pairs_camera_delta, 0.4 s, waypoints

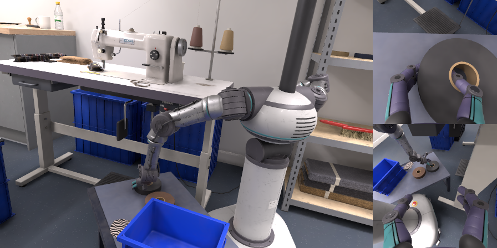R 237 -30 1176, -83 56 -2, -17 -22 96, 66, tips 0 -39 96, 8 38 97, -8 38 97. L -205 271 1134, -35 46 82, 91 -6 42, 34, tips 0 25 96, 8 -21 97, -8 -21 97. Camera 673, 9 -94 -34

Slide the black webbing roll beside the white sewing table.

R: position x=-56 y=+147 z=-6 rotation rx=+5.4 ry=-7.7 rz=-4.0 grip=+1 thumb thumb_x=+0 thumb_y=+0 thumb_z=+0 index index_x=+0 index_y=+0 index_z=+0 middle middle_x=+0 middle_y=+0 middle_z=+0 | L: position x=+102 y=+2 z=+27 rotation rx=-2.1 ry=+19.2 rz=+6.9 grip=-15 thumb thumb_x=+0 thumb_y=-9 thumb_z=-1 index index_x=+0 index_y=+10 index_z=-2 middle middle_x=+0 middle_y=+11 middle_z=-2
